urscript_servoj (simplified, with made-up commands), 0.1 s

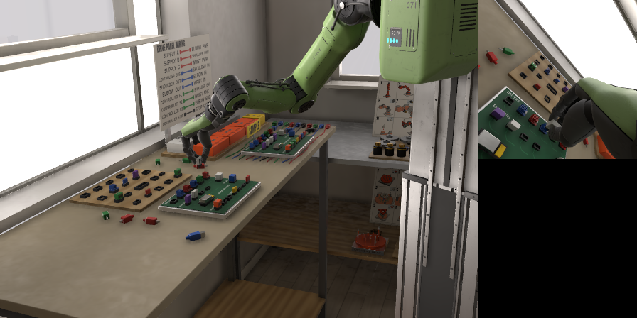R joints -6 43 118 -103 62, 376 -444 119, -18 -19 -97, 53 -84 7, 4, tips 15 36 124, 23 55 125, 6 55 125, -10 42 56. Torso joints 862. Base. Camera 1061 755 545, -54 -79 -30, -82 57 -4
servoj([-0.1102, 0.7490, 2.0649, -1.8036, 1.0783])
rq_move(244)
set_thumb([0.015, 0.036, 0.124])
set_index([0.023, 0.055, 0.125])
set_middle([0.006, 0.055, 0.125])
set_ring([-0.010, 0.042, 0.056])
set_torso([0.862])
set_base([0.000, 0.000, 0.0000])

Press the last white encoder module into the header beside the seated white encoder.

servoj([-0.1098, 0.7505, 2.0674, -1.8059, 1.0786])
rq_move(255)
set_thumb([0.016, 0.051, 0.119])
set_index([0.022, 0.047, 0.122])
set_middle([0.005, 0.047, 0.121])
set_ring([-0.010, 0.042, 0.057])
set_base([0.000, 0.000, 0.0002])
